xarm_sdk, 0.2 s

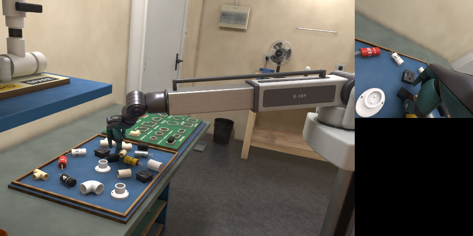R 861 56 867, 0 0 -100, 65 -76 0, 19, tips 15 21 122, 15 74 123, 6 36 86, -9 32 79, -18 32 70. Base. Camera 622 1097 1337, 1 -95 -30, -99 -5 11
arm.set_servo_cartesian([861.4, 56.3, 867.4, 179.8, -0.1, 40.5])
arm.set_gripper_position(171)
arm.move_thumb(14.9, 21.1, 122.0)
arm.move_index(14.8, 73.9, 123.2)
arm.move_middle(6.2, 35.9, 86.4)
arm.move_ring(-8.6, 31.7, 78.6)
arm.move_little(-18.1, 32.3, 70.2)
base.move(0.0, 0.0, 0.0)

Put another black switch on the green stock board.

arm.set_servo_cartesian([861.2, 56.1, 865.3, 179.8, -0.1, 40.5])
arm.move_thumb(14.7, 20.4, 122.1)
arm.move_index(14.6, 73.5, 122.6)
arm.move_middle(5.9, 35.6, 86.0)
arm.move_ring(-8.6, 31.6, 78.2)
arm.move_little(-18.0, 32.4, 69.8)
base.move(0.2, -0.1, 0.0)
